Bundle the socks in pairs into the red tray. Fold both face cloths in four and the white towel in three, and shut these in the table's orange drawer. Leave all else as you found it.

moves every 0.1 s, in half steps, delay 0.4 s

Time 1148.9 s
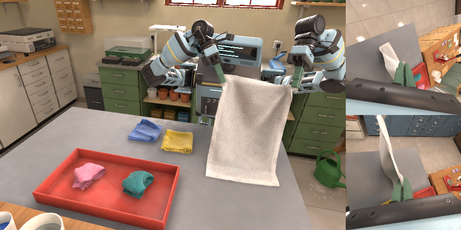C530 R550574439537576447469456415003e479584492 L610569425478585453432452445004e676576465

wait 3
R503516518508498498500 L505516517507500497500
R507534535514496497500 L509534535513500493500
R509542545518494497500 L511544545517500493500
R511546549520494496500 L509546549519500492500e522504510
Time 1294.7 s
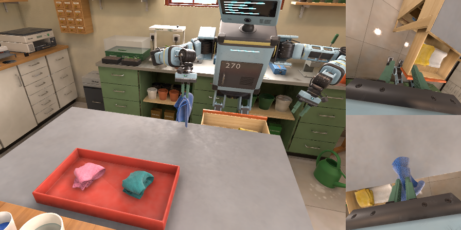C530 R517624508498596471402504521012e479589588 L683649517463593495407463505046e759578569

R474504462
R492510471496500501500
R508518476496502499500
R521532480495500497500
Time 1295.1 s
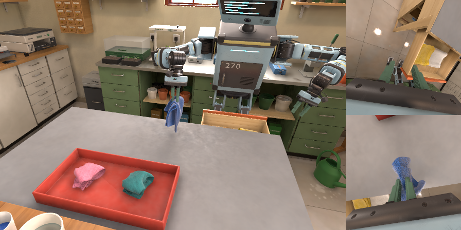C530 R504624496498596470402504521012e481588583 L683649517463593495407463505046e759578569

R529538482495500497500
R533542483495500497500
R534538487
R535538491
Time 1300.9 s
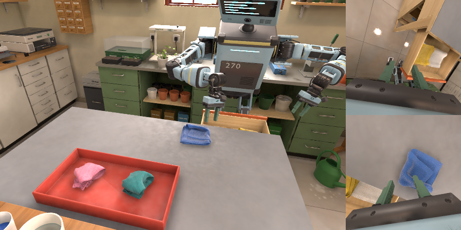C530 R553648488492598479414483453051e505598556 L683649517463593495407463505046e759578569

R489544516505490505500
R494540511503494504500
R497532505
R498528502
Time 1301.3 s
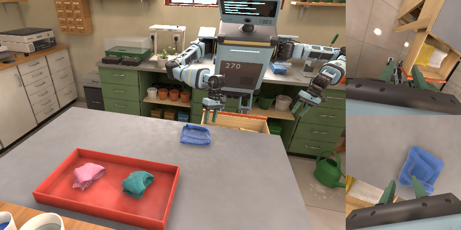C530 R552652490490598481416482448043e504599556 L683649517463593495407463505046e759578569

R498524502
R498520502
R498518502
hold
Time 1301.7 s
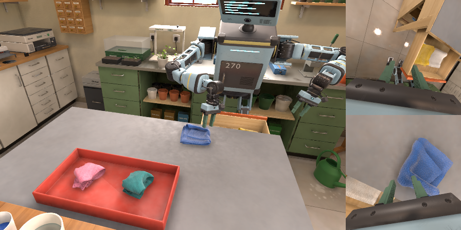C530 R550660493489598483420481444043e504602558 L683649517463593495407463505046e759578569

R500504500
hold
hold
R500504500
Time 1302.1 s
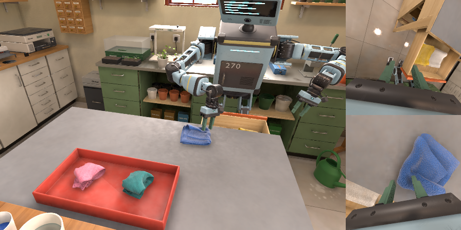C530 R550665493489598483420481444043e504604559 L683649517463593495407463505046e759578569

R500506500
R500506500
hold
hold
hold
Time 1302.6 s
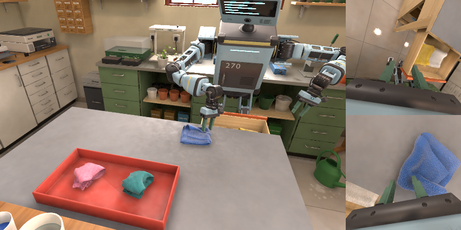C530 R550666493488598483420481444043e504604559 L683649517463593495407463505046e759578569

R500506500
R500508500
R500508500
hold
hold
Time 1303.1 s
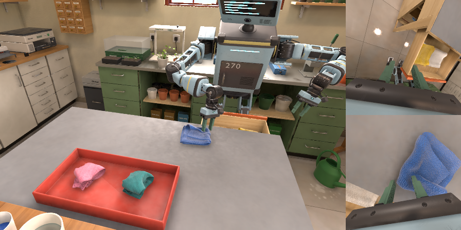C530 R550666493488598483420481444043e504605559 L683649517463593495407463505046e759578569

hold
R500504500502500500492
hold
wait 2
R500506502500500498490
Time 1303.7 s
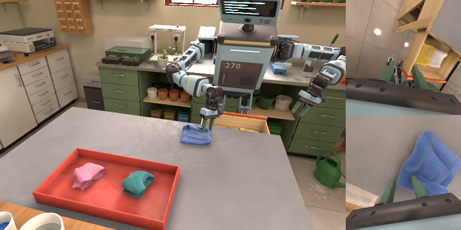C530 R550667493488598483420480444043e505605559 L683649517463593495407463505046e759578569

hold
hold
hold
R502508502502500500490
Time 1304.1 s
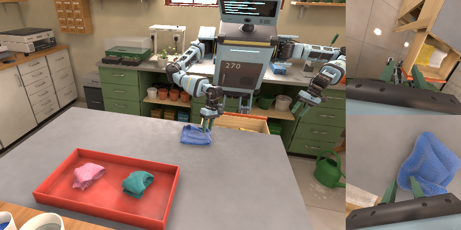C530 R549667493488598483420480444030e505605559 L683649517463593495407463505046e759578569

hold
hold
hold
R503508504502500498490
hold
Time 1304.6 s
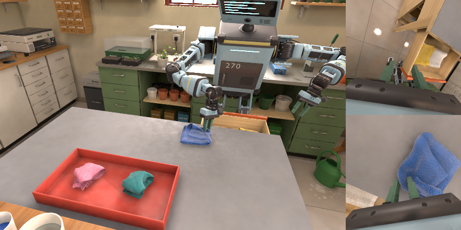C530 R549666493488598482420480444020e504605559 L683649517463593495407463505046e759578569

hold
hold
hold
R505510503504500499490
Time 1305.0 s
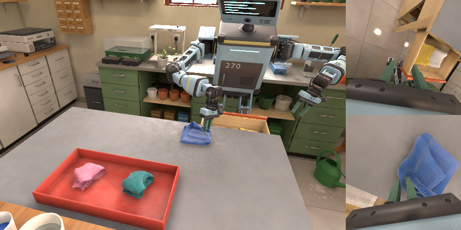C530 R549666493488598482420480444015e504605559 L683649517463593495407463505046e759578569

hold
R505512505502498498497
R505512505502498498495
R503512506504500497494
R503512506504500497494
R503512506502500498494
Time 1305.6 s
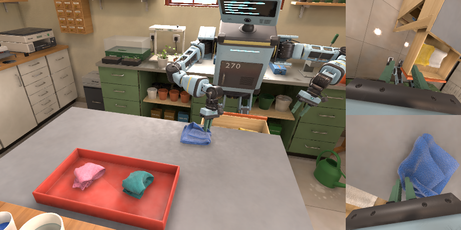C530 R549666493487598483420479444011e505605559 L683649517463593495407463505046e759578569

hold
hold
hold
hold
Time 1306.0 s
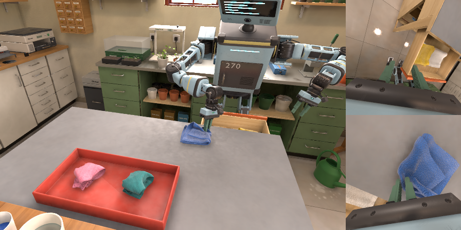C530 R549666493488598482420480444011e505605559 L683649517463593495407463505046e759578569

R503502504505500495500
R503494504507500493500
R500486502507498493500
R498478500507498493500
R498470500505500493500
R498466498505500493500
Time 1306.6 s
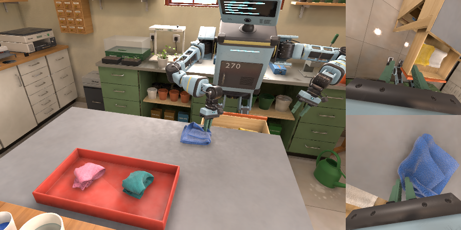C530 R549666493489598483419481444011e504605559 L683649517463593495407463505046e759578569

R493462495505500493500
R489458494507502493500e493474495
R484450491507504493500
R480444490507506493500
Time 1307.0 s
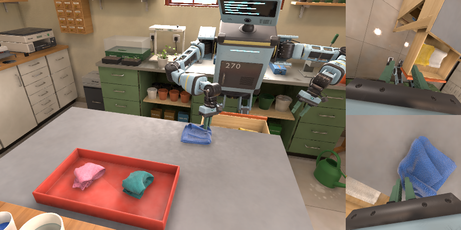C530 R549662493494599487419487443010e503603559 L683649517463593495407463505046e759578569

R475440486507508493500
R473438485506508491500
R471438485506508491500
R469440486505510493500
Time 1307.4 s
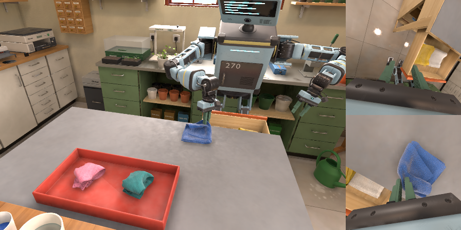C530 R547652491499600491418494444010e502598558 L683649517463593495407463505046e759578569

R467442486500512492500
R462442485500514492500
R456442484500518492500
R452442485500520492500
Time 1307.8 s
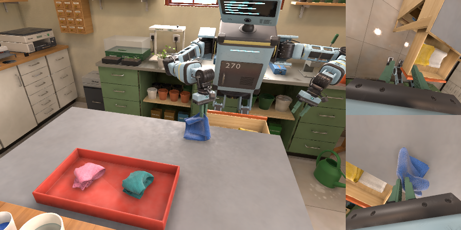C530 R541639488505600495414502448010e501593558 L683649517463593495407463505046e759578569

R449444487502522489500
R445448488502522489500e491468504
R445456490502522489500
R446462492500520490500
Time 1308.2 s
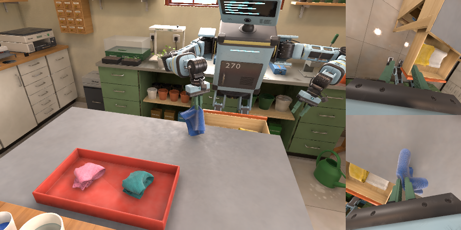C530 R532625485511599495409508459010e499586558 L683649517463593495407463505046e759578569

R445472498500520490500
R443478501500518490500
R442482503498518490500
R442484505498518490500
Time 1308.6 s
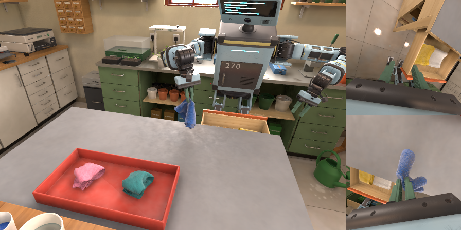C530 R520614482518598494405516474010e497580559 L683649517463593495407463505046e759578569

R444486507498516490500
R454488505498512492500
R474494501499508496500
R492498500
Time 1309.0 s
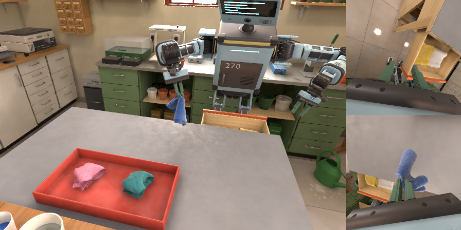C530 R509610482524597491404522485010e495579561 L683649517463593495407463505046e759578569

R500500500
hold
hold
hold
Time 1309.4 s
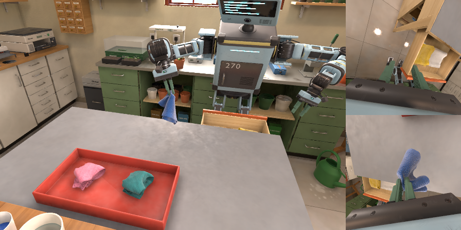C530 R500608483528595487404527494010e493578563 L683649517463593495407463505046e759578569

hold
hold
hold
hold
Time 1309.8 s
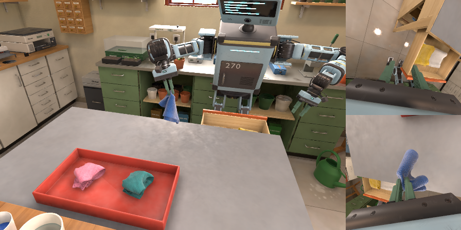C530 R500608483528595487404527494010e493578563 L683649517463593495407463505046e759578569

hold
hold
hold
hold
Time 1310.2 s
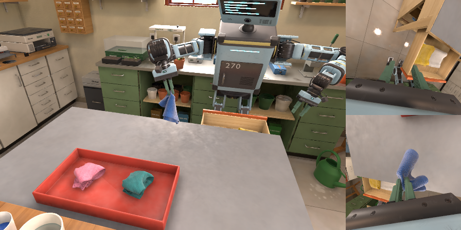C530 R500608483528595487404527494010e493578563 L683649517463593495407463505046e759578569

hold
hold
hold
hold
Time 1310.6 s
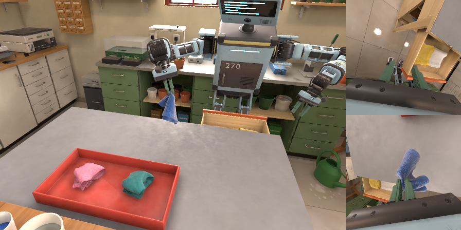C530 R500608483528595487404527494010e493578563 L683649517463593495407463505046e759578569

hold
hold
hold
hold
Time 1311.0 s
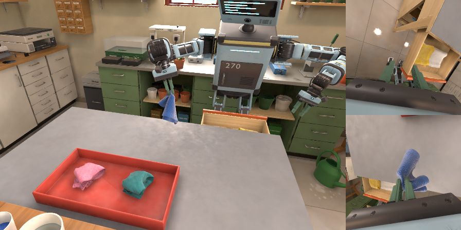C530 R500608483528595487404527494010e493578563 L683649517463593495407463505046e759578569

hold
hold
hold
hold
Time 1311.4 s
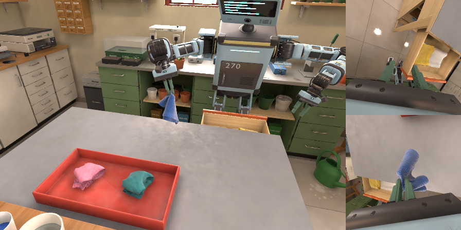C530 R500608483528595487404527494010e493578563 L683649517463593495407463505046e759578569

hold
hold
hold
R507512497496504489500
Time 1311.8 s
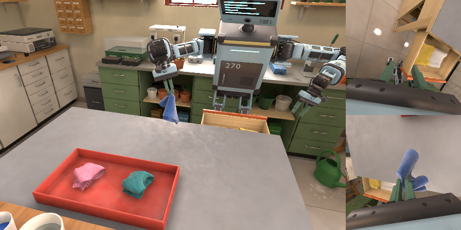C530 R500608483528595487404527494010e493578563 L683649517463593495407463505046e759578569

R517524493493508477500
R521532492492510471500
R523532492492510471500
R525534493493508477500e491530516
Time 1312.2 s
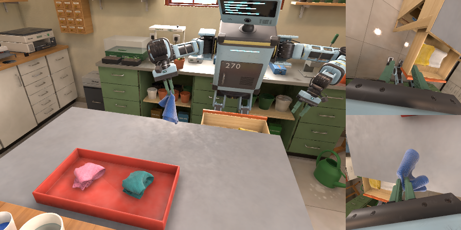C530 R500608483528595487404528494010e492579564 L683649517463593495407463505046e759578569

R529534492495504485500e496524511
R533534494498500490500
R536536495501500494500
R538536497501500496500
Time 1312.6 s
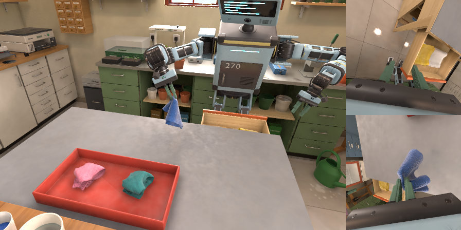C530 R505615482545587480411546499009e490586567 L683649517463593495407463505046e759578569

R540536498504498497500
R543536500504498497500
R545536500
R545536500502500498500
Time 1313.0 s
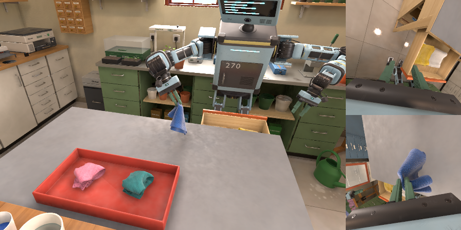C530 R512622480550584478414551499009e491591568 L683649517463593495407463505046e759578569

R543534500
R543534500502500500500
R540532498503500504500
R542532498503500507500
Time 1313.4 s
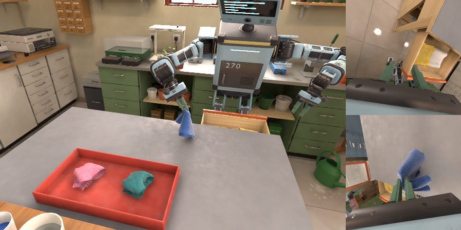C530 R520629480551584480415552499009e492595567 L683649517463593495407463505046e759578569

R542532498502500510500e510506490
R542534498502502512500e510504490
R540532498502502512500
R540532498505500513500
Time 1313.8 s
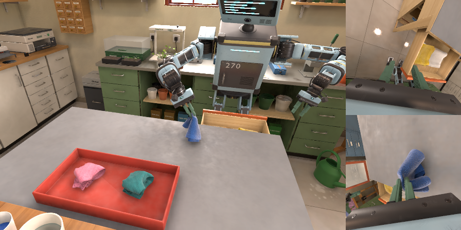C530 R529637480551584482414552499009e495599566 L683649517463593495407463505046e759578569

R540530498505500515500
R540530498503502516500
R540530498503502516500
R540530498503500518500
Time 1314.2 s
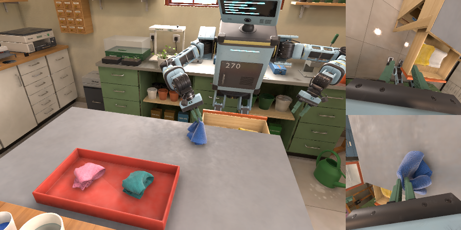C530 R538644480543588483410544501009e497601564 L683649517463593495407463505046e759578569

R540528498504500520500
R540526498504502520500
R538526499502502520500
R535526499502502520500
